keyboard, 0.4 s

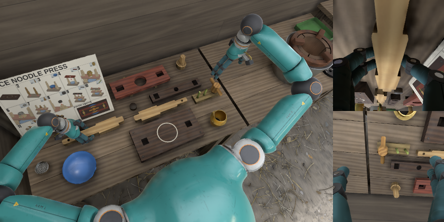R 336 748 596, 0 100 0, -85 0 -53, 126, tips 0 -75 146, 12 74 147, -12 74 147. L -281 996 367, 38 91 18, -44 1 90, 32, tips 0 25 145, 12 -24 147, -12 -24 147. Base. Camera 1020, 8 89 45, 100 -9 0

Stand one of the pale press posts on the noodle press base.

L> r53 x15
